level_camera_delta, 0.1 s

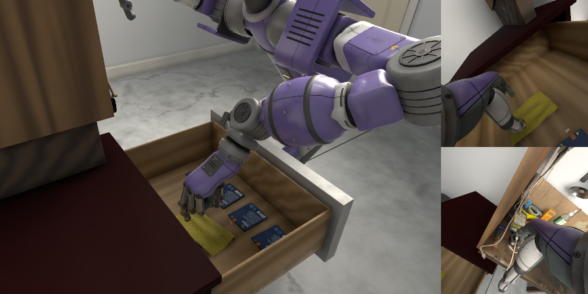R -216 155 620, 0 100 0, -82 0 -58, 96, tips 15 -12 123, 21 106 124, 4 106 125, -13 107 122. L -27 508 493, -2 100 -1, 82 3 58, 38, tips 15 -10 124, 15 -83 125, 6 -44 74, -10 -40 66. Camera 577, 1 57 82, 100 -2 0

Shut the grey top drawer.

R500500500 L500500500500500500499t500499500i500502500m500500500r500500499
